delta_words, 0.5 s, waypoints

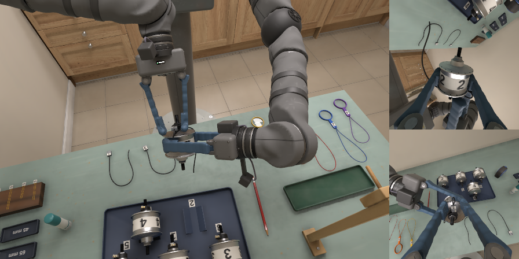R -67 423 291, 13 72 -68, -99 3 -15, 32. L -58 478 285, -86 42 29, -50 -58 -65, 66. Camera 685, -4 83 55, 100 4 0

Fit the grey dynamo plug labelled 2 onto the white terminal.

R left 12 up 47 away 32 tipaway 0 L up 1 tipaway 0 close 9
